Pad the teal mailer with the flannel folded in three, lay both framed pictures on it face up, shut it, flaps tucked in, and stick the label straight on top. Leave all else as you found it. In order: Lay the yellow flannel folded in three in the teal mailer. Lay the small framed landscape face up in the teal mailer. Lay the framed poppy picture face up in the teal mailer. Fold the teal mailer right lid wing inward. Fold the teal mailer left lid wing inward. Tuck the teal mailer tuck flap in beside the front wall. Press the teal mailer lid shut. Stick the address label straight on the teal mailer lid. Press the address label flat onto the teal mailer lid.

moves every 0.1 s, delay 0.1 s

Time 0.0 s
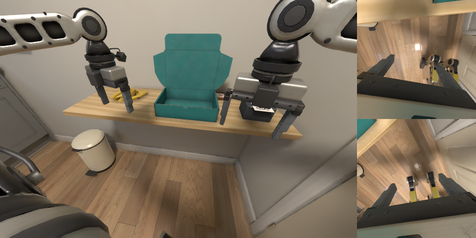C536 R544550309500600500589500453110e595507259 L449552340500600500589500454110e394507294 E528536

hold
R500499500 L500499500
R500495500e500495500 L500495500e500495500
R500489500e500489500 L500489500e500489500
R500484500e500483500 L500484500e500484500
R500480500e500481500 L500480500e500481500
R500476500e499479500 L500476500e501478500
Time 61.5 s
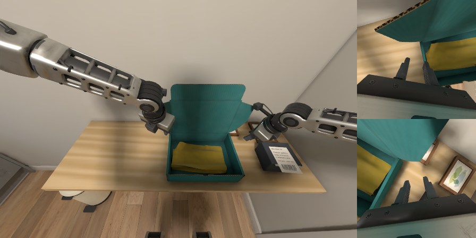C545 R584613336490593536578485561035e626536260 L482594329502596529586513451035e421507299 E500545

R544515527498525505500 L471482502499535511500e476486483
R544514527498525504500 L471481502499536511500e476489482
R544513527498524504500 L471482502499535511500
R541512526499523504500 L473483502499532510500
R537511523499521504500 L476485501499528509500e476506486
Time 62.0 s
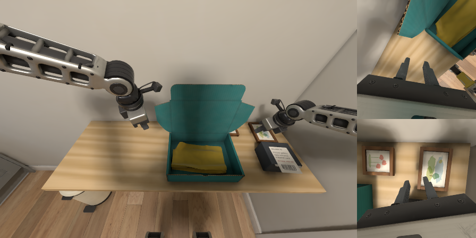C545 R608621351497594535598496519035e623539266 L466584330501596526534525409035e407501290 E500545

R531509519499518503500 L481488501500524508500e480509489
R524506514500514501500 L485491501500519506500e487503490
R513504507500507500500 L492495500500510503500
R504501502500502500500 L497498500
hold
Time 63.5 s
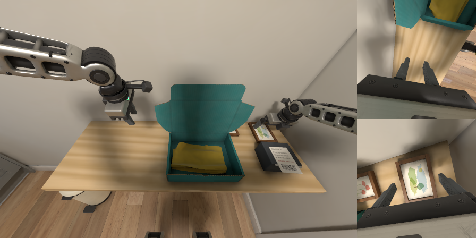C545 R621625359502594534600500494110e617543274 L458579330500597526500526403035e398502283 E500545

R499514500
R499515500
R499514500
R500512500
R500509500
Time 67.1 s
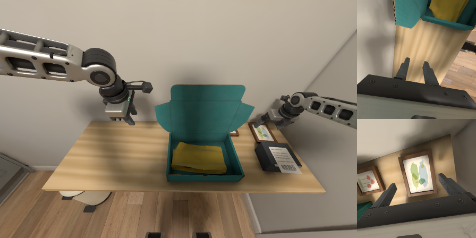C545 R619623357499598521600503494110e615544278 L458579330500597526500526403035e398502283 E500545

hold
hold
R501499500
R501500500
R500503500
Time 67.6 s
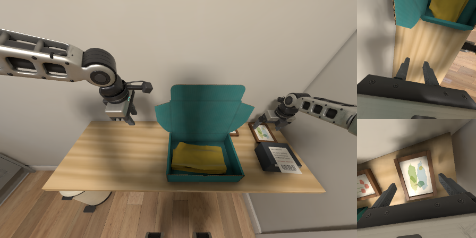C545 R620625358501598518600500492110e611546281 L458579330500597526500526403035e398503284 E500545

R500508500
R500512500
R500514500
R499515500
R500514500
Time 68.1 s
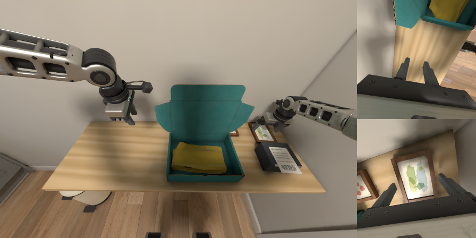C545 R620630358501598518600500492110e610548282 L458579330500597526500526403035e398503284 E500545

R500512500
R499509500
R500505500
R500502500500499500500
hold
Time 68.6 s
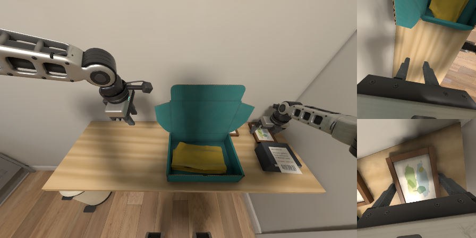C545 R620636358501598518600500492110e607552284 L458579330500597526500526403035e398503284 E500545

hold
R500500500500500500484
hold
hold
hold
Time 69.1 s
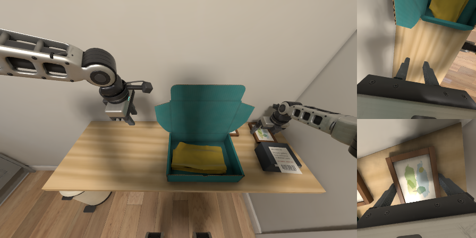C545 R620636358501598518600500493104e607552284 L458579330500597526500526403035e398503284 E500545

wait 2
R500493500e503493502
R500486500
R500477500
R501470497500499500500
R500458493500496500500
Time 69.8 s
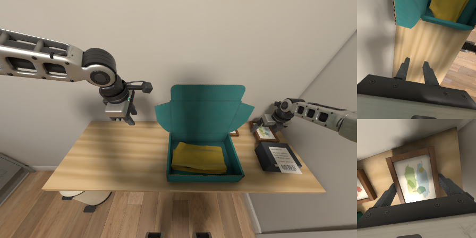C545 R620631358501598518600500493104e610548282 L458579330500597526500526403035e398503283 E500545

R499450486500492500500
R494451476500486500500
R487459466499481501500
R478475456499477501500
R472491449499474500500
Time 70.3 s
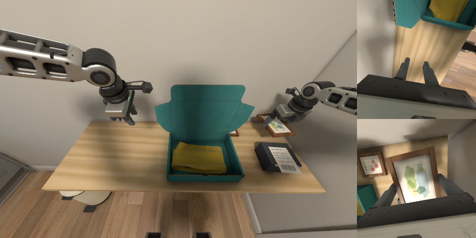C545 R617607347498598518599500513104e622536268 L458579330500597526500526403035e398503284 E500545

R468499445500472500500
R466500446500472501500
R460500453499472501500
R452501462499473500500
R444502477499476500500
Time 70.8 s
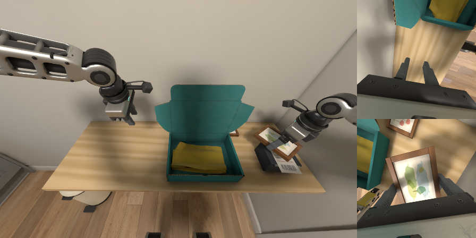C545 R600604320490598515580499559104e630533246 L458579330500597526500526403035e398503284 E500545

R439502491499479501500e495501527
R437502500499481501500e489502541
R437501505500482500500e485504546
R437501505500483500500e480504549
R438501505500483501500
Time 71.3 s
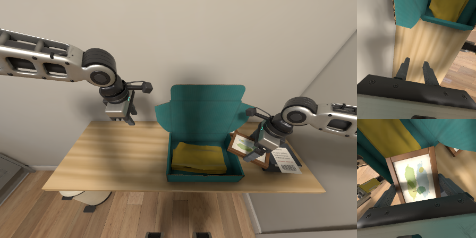C545 R567605315485599509551500586104e625535261 L458579330500597526500526403035e398503284 E500545

R438501505500483501500
R438501505500483500500
R438501505501483500500
R439502505501483501500
R444509505500485501500e454506534
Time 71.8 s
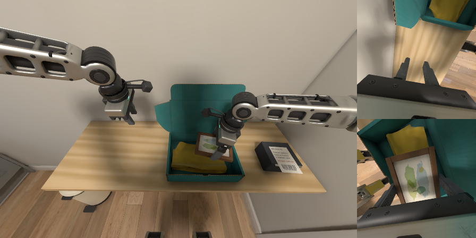C545 R533606317484599504521500598104e607537287 L458579330500597526500526403035e398502283 E500545

R452517504500487500500
R470529503500492500500
R488539501500496501500
R499542500
R501539500
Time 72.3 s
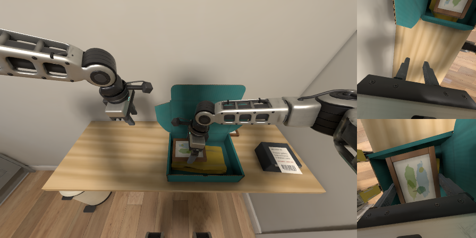C545 R512619319483599500501501600104e588545299 L458579330500597526500526403035e398502284 E500545

R501528500
R501518500
R501511501
R501507500
R501505500
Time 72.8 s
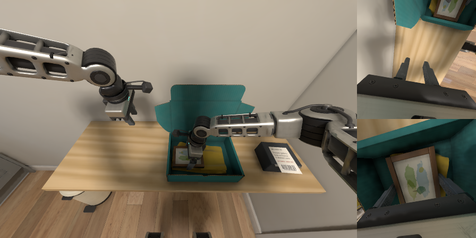C545 R512633319482598500501500600104e586553298 L458579330500597526500526403035e398502284 E500545

R500501500
hold
hold
hold
hold
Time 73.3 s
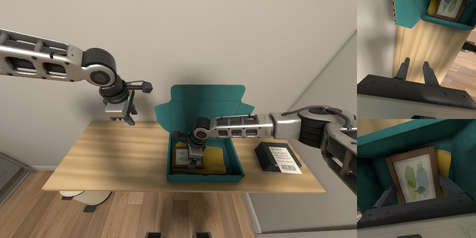C545 R512634319482598500501500600104e586554298 L458579330500597526500526403035e398502283 E500545

R500500500500500500510
hold
hold
hold
R501496500
R502486500
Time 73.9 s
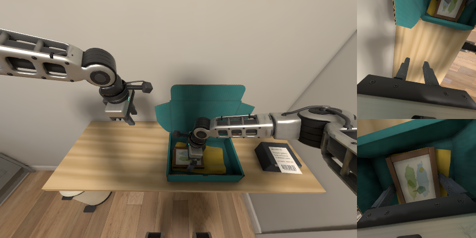C545 R512634319482598500501500600110e586554298 L458579330500597526500526403035e398502284 E500545

R503473500e507483502
R506463500e511477501
R515459500
R530464499500500501500
R545471498500500502500
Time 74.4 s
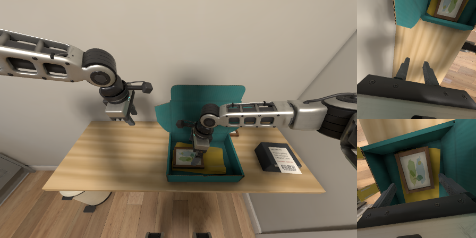C545 R517617319482598500501500600110e592545297 L458580330500597526500526403035e398503284 E500545

R555478498500500502500
R559484499501500502500
R560490500500500502500
R561494500500500502500e533490458
R562498501500500502500e528491458
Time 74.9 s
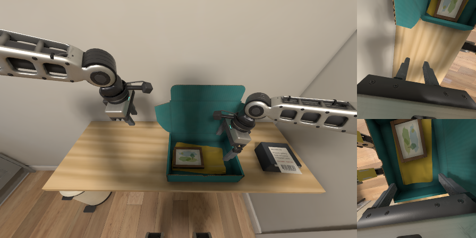C545 R548607319478598501501499600110e615538278 L458580330500597526500526403035e398503284 E500545

R562500502500500502500
R562500502500500502500
R559501506500500502500
R553504518501501502500
R542508532501500502500
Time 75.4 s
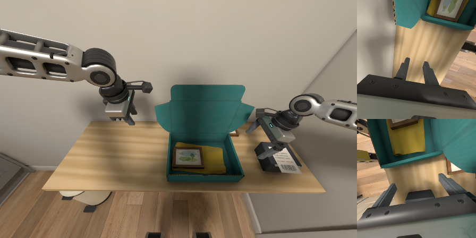C545 R581607321473596502502498600110e626535258 L458579330500597526500526403035e398503284 E500545

R527511544500500502500
R514513552501500502500e480508541
R508514554501500502500e473510546
R504514552501500502500e467514546
R497519545501500502500e463517542
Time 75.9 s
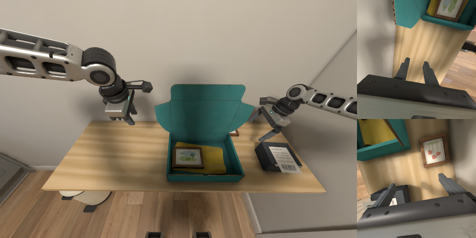C545 R593613347468595503502498600110e618539274 L458579330500597526500526403035e398503283 E500545

R490523535501500501500
R483524524501500501500
R480523516501501502500
R483519511
R488514508501500501500
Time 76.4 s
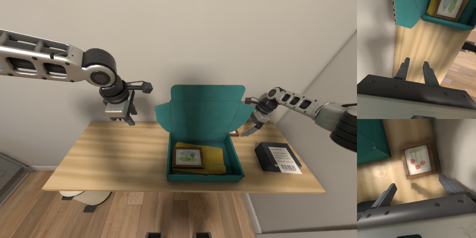C545 R587625361464593504503497600110e600549290 L458579330500597526500526403035e398503284 E500545

R494507504
hold
hold
R495503503499500499496
R490507505498500500500
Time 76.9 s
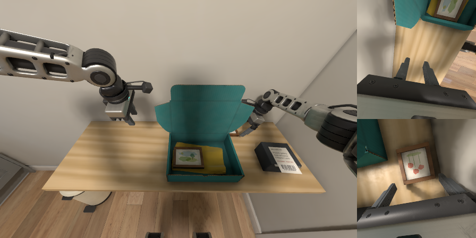C545 R584628363464593504503496600110e596552293 L458579330500597526500526403035e398503284 E500545

R487510504
R488511502
R489511501
R489510501
R491508500
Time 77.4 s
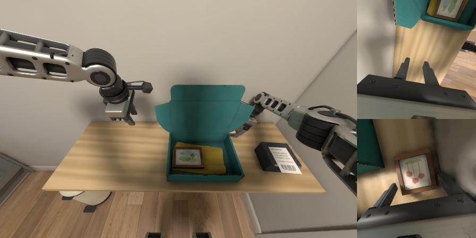C545 R578633364464593503502498600106e588555296 L458579330500597526500526403035e398503284 E500545

R493506500
R496504500
hold
hold
hold
R501499500500500500478
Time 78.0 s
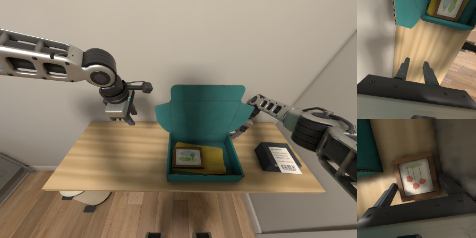C545 R575635364464593503502498600106e586557296 L458579330500597526500526403035e398503284 E500545

hold
R500500500
hold
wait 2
R503496500
R507491498
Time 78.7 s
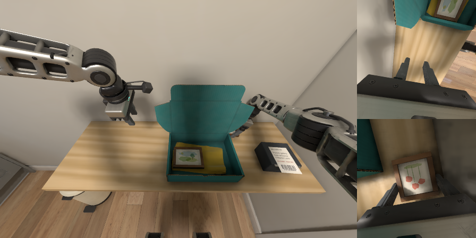C545 R575635364464593503502498600094e586557296 L458579330500597526500526403035e398503284 E500545

R516485496
R525482495499499500500
R533480494
R536479493
R536477488
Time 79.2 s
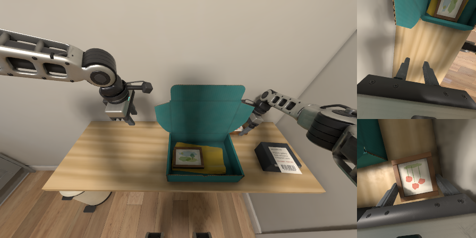C545 R586628362464593502502499600094e593552294 L458579330500597526500526403035e398503283 E500545

R532474483e533481483
R522471477499500500500
R511470470
R503473463
R498477454
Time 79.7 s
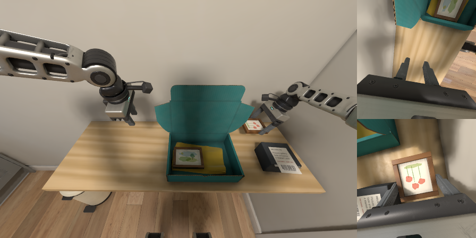C545 R600613351464593501502499600094e612543282 L458580330500597526500526403035e398503284 E500545

R491484448
R484493445
R474499450499499501500
R462501459
R451501474e503496493
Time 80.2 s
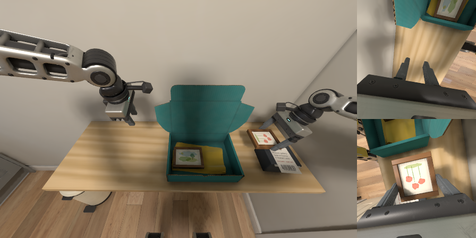C545 R593606325464593501501499600094e627536256 L458580330500597526500526403035e398503284 E500545

R444501490
R441501500
R440502502
R443505503500500500500
R447511502
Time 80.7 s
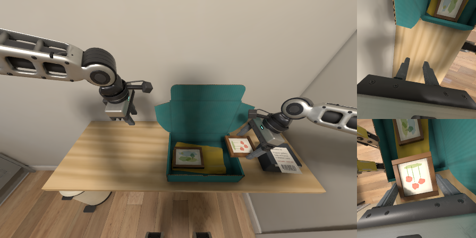C545 R564607318464593500501500600094e625537262 L458579330500597526500526403035e398502283 E500545

R462522501e484509527
R482535501
R496540501
R500540500
R501532500
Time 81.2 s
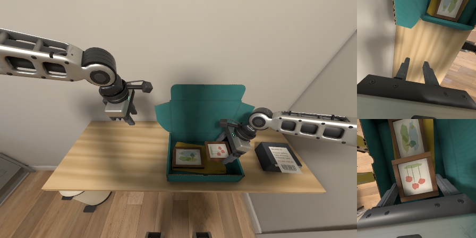C545 R547621319464593500501500600094e617543275 L458579330500597526500526403035e398502283 E500545

R500521500
R500513500
R501509500
R501505500
R500502500
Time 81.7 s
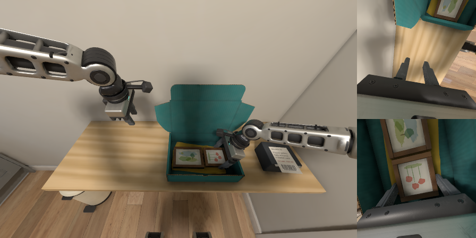C545 R547633319464593500501500600094e615548276 L458579330500597526500526403035e398502283 E500545

hold
hold
hold
R500501500500500500516
hold
hold
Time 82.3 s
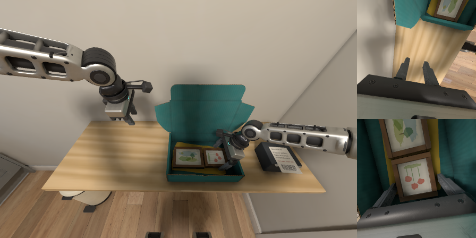C545 R547633319464593500501500600110e614549276 L458579330500597526500526403035e398502283 E500545

hold
R500498499
R501486499
R502471500
R507458498502500499500e512479489
R515451495504500497500e516474482
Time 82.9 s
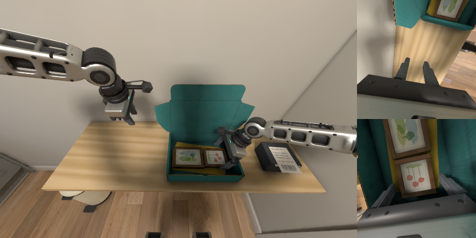C545 R547627319464593500501500600110e616546275 L458579330500597526500526403035e398502283 E500545

R523449493506500495500
R527450493507501494500
R530451495508501493500
R531451498508501492500
R533452503508502491500
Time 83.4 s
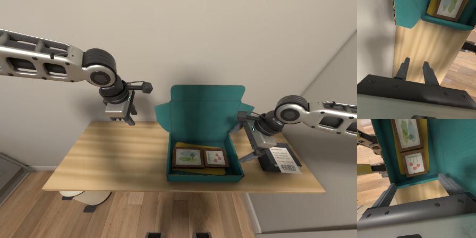C545 R560600316473596512502488599110e626534260 L458580330500597526500526403035e398503284 E500545

R534453508507502491500
R534455515505501491500
R533459521504501491500
R530466523502501492500
R526473522501501492500
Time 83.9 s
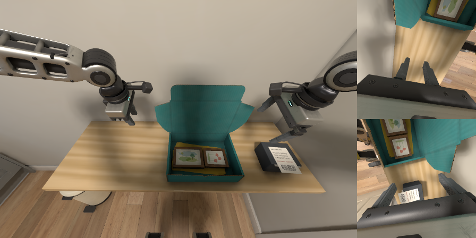C545 R578575321490596525501475597110e629529252 L458580330500597526500526403035e398503284 E500545

R520479519501501493500
R515484515501501495500
R509491509
hold
hold
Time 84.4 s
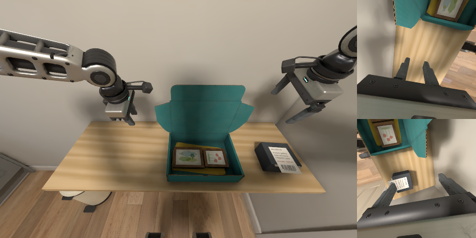C545 R588564330500597526500474597110e627527257 L458580330500597526500526403035e398503284 E500545

hold
B496500499
B485500497
B469500493
B457500491
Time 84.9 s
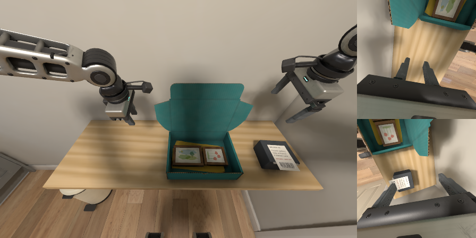C545 R588565330500597526500474597110e627527258 L458580330500597526500526403035e398502284 E500545

B454500490
B462501492
B477501495
hold
hold
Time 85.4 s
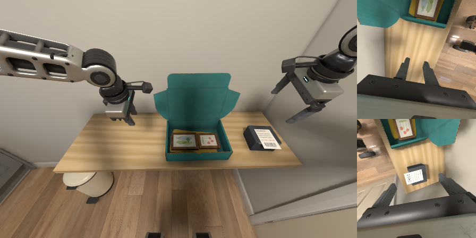C545 R588564331500596527500473596110e627527258 L458579330500596526500526404035e398503285 E500545

hold
hold
hold
hold
hold
R495501514497499502460 L503495516500500501505
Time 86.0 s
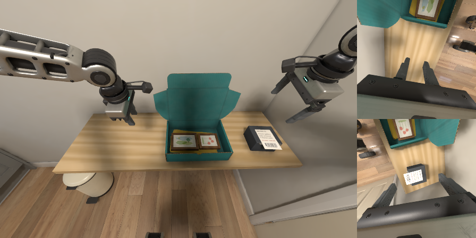C545 R588564330500597526500474597110e627527257 L458579330500597526500526403035e398503284 E500545

R490502530494499504460 L506490533499499502500
R485504544491499505460 L510487547498499501500
R483504550490499505466 L514484552497499500500e533501523
R481504550491499505500 L518484550494499497500e537505524
R481505546492499505500 L520486545492499494500e537512524
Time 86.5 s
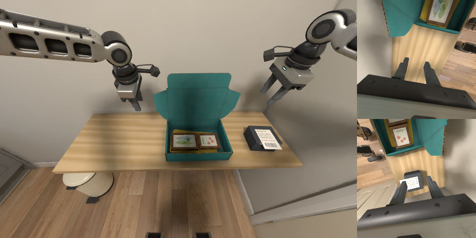C545 R582566347493599514500486599040e617525276 L462574348498597523501523403040e409503292 E500545

R482506539494500505500 L519491535490499492500e533517521
R483507531495500504500 L517496525490499490500e528518517
R485508522496500503500 L515500516491500490500
R487508515497500502500 L512501510492500491500
R493504508 L507501505
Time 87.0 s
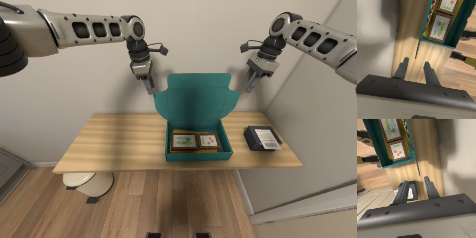C545 R572569367484599501500499600040e596525296 L472570365513599504504504400040e426511302 E500545

R498501503 L502500501499500499500
R500500500500500500500
R500500500
hold
hold
